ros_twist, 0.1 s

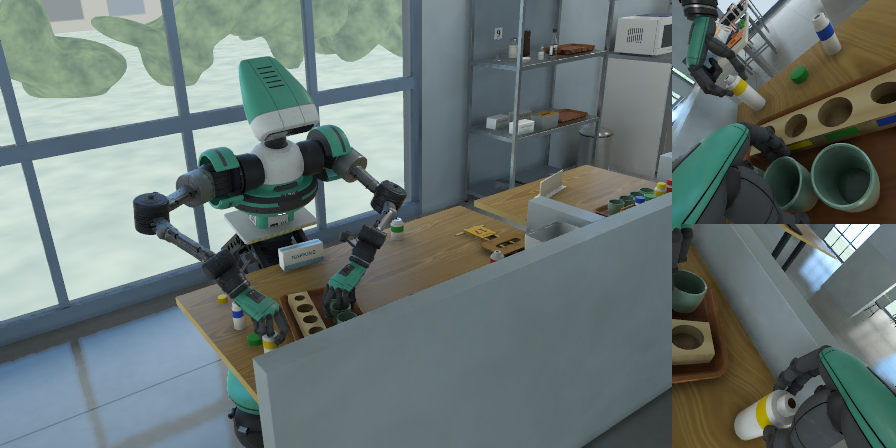R 649 -342 88, 8 3 -100, 86 50 8, 33, tips 15 19 124, 24 66 125, 6 68 125, -10 40 64, -21 39 57. L 583 -100 44, 3 -8 -100, -11 99 -8, 63, tips 15 -7 124, 24 -86 125, 6 -86 125, -10 -40 65, -21 -39 59. Base. Camera 1815 -853 913, -78 48 -39, 54 84 -6

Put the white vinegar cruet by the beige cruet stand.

right_twist: {linear: {x: -0.019, y: 0.025, z: 0.089}, angular: {x: 0.00, y: 0.00, z: 0.00}}
right_gripper: {position: 0.018}
right_thumb: {thumb_x: 0.000, thumb_y: 0.000, thumb_z: 0.000}
right_index: {index_x: 0.000, index_y: 0.000, index_z: 0.000}
right_middle: {middle_x: 0.000, middle_y: 0.000, middle_z: 0.000}
right_ring: {ring_x: 0.000, ring_y: -0.001, ring_z: -0.013}
right_little: {little_x: 0.001, little_y: 0.010, little_z: -0.012}
left_twist: {linear: {x: 0.000, y: 0.000, z: 0.110}, angular: {x: 0.00, y: 0.00, z: 0.00}}
left_gripper: {position: 0.063}
left_thumb: {thumb_x: 0.000, thumb_y: 0.000, thumb_z: 0.000}
left_index: {index_x: 0.000, index_y: 0.000, index_z: 0.000}
left_middle: {middle_x: 0.000, middle_y: 0.000, middle_z: 0.000}
left_ring: {ring_x: 0.000, ring_y: 0.000, ring_z: 0.000}
left_little: {little_x: 0.000, little_y: 0.000, little_z: 0.000}
cmd_vel: {linear: {x: 0.000, y: 0.000}, angular: {z: 0.00}}
